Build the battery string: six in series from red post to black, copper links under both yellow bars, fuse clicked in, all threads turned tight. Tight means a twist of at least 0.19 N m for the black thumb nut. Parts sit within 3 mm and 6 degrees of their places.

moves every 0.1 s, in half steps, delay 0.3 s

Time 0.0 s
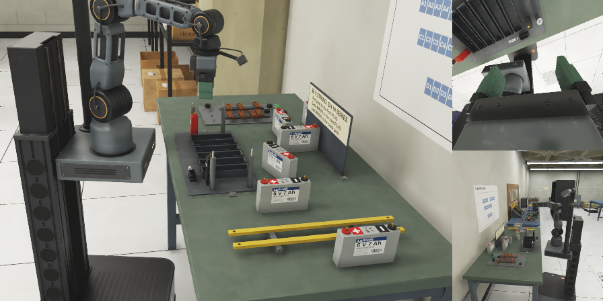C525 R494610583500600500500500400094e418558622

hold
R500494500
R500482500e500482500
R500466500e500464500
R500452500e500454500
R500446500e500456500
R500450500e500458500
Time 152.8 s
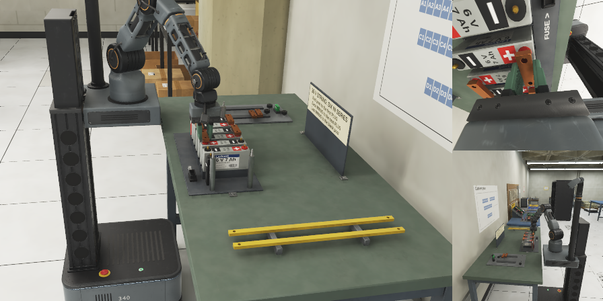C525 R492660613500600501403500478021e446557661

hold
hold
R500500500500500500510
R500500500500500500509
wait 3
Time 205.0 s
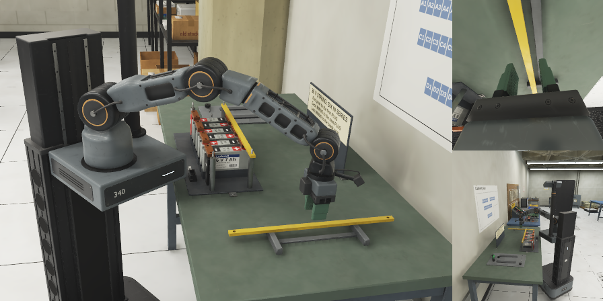C525 R570671521499600500522500402040e495588541

hold
hold
R499498502
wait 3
R500504500500502500500
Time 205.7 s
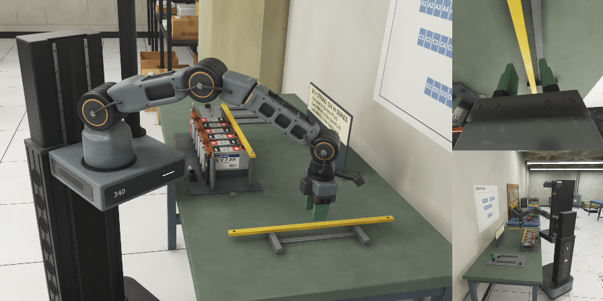C525 R570671521499600500522500402040e495588541

R500510500
R500526500
R499540502501500498500
R498544501
R498536499500500500486
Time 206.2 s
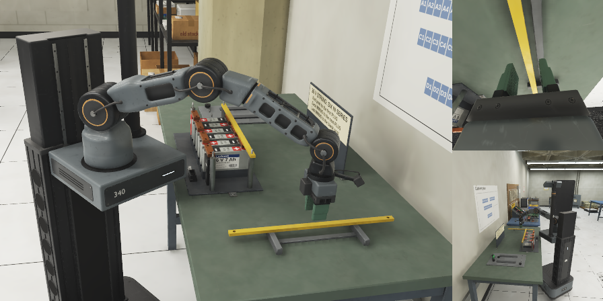C525 R570672521499600500521500402040e495589541

R501520498
R500510500
hold
hold
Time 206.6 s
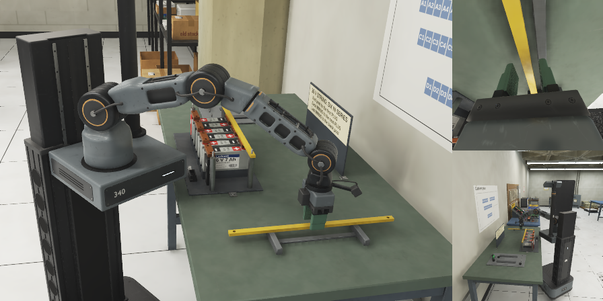C525 R570681521500600500521500402040e496593541

hold
R500500500500500500474
hold
hold
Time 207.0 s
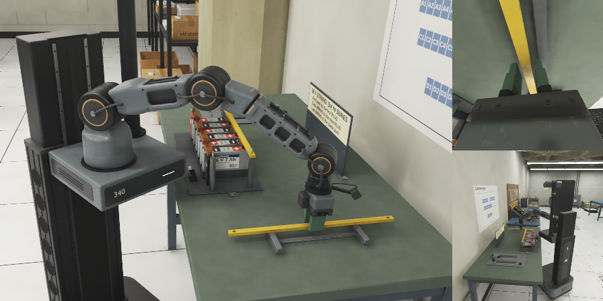C525 R570681521500600500521500402026e497593541

hold
hold
hold
hold
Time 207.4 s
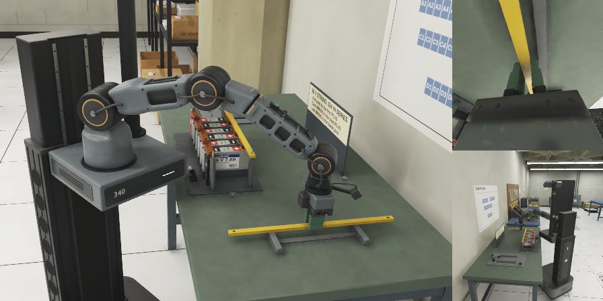C525 R570681521500600500521500402015e497593541

hold
R500496500
R498492499
R491478495
R482468491
R461460485
R440462477500498500500
R419470469
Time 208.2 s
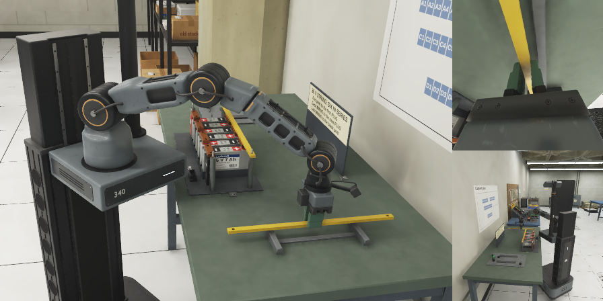C525 R568677521500600500521500402015e495589540

R406480465500496500500
R398484463
R396484465501498502500
R396486465501498502500
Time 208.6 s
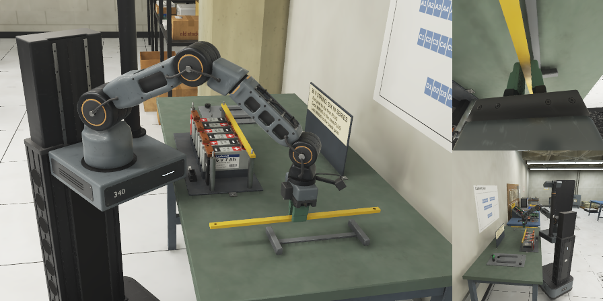C525 R553671514501600500523500403015e486573538

R395486467499496502500
R395486468
R394484470500496500500
R394486470
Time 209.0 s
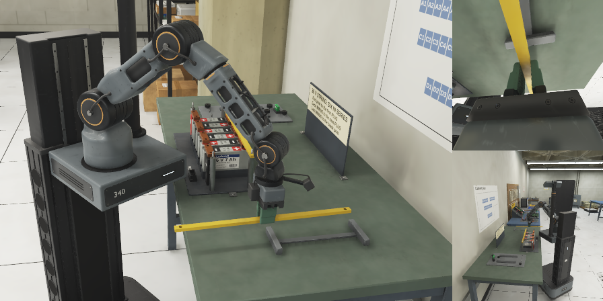C525 R531668506500600500525500403015e474561535

R394486472499498502500
R393486474499498502500
R394486477499496502500
R394486477
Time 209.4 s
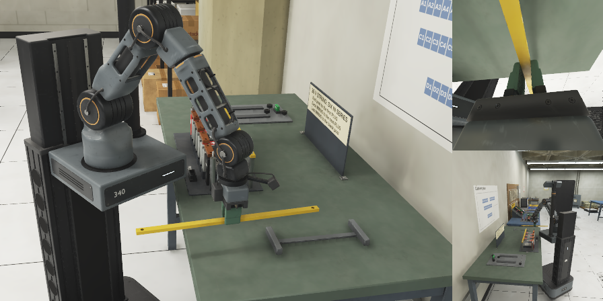C525 R508665500501600500527500404015e462553533

R392486478500498500500
R392486478500496500500
R391486480
R393486482499498502500
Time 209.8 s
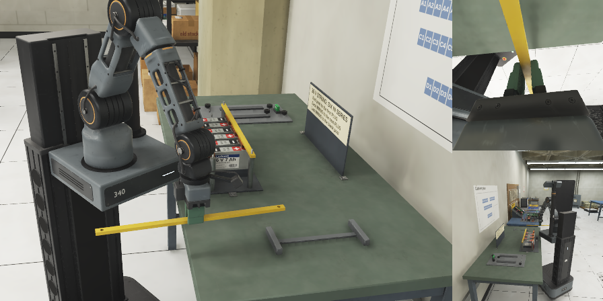C525 R486663495501600500529500404015e449547534

R392486484499498502500
R392484484499496502500
R392486484
R390486486501498502500
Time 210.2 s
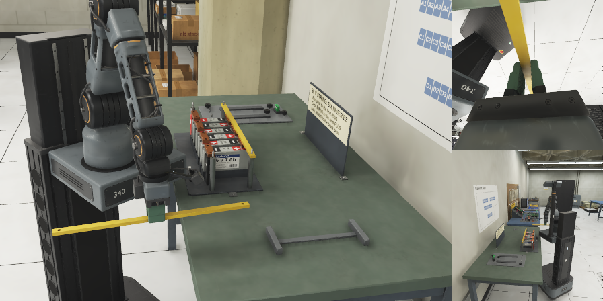C525 R463660491501600500532499405015e437543536

R390486486499496502500
R391484488
R391484490499498502500
R391486490502496501500
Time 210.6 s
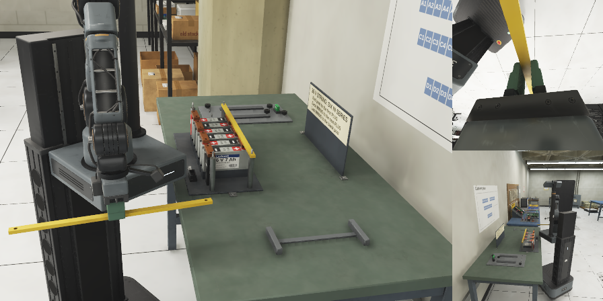C525 R437657487501600499534499406015e429540539

R391486490
R390486492499498502500
R388484493499496502500
R387484495
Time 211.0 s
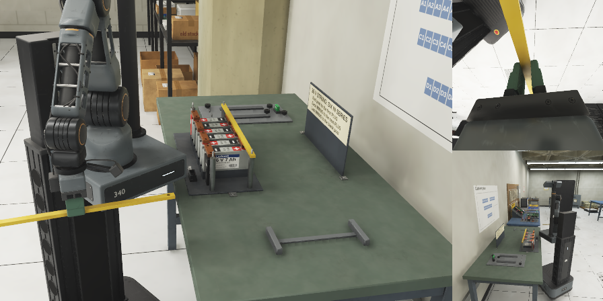C525 R417654485501600500536500407015e422540541

R389486496501496502500
R393486497
R399486497499498502500
R416488497500498500500
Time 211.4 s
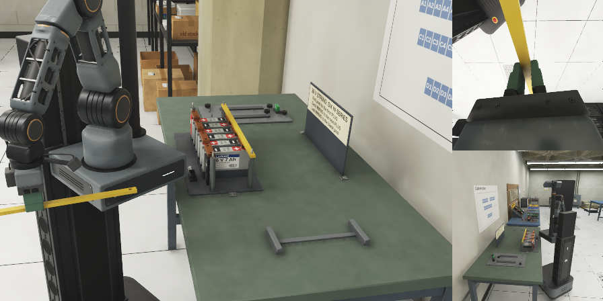C525 R394651484501600500539500408015e415541540

R437492497
R462494496499498502500
R480496497
hold
